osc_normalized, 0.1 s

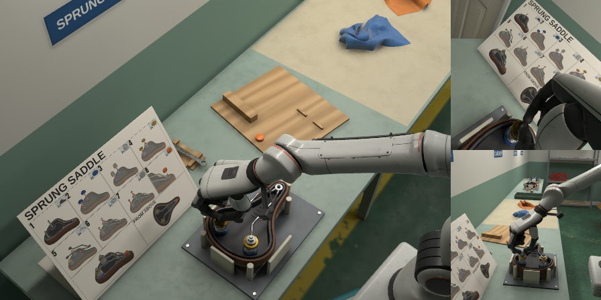R 522 245 119, 3 2 -100, 88 47 3, 0, tips 25 51 154, 26 81 157, 9 63 95, -14 59 85, -31 57 77. Base. Camera 9 748 1256, 44 -45 -77, -72 -70 -1

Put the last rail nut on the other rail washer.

[0.000, 0.000, 0.000, 0.000, 0.000, 0.000, 0.99, 0.000, 0.000, 0.000, 0.000, 0.000, 0.000, 0.000, -0.001, 0.006, 0.000, 0.000, 0.000, -0.003, 0.000, 0.006, 0.000, 0.000, 0.000]
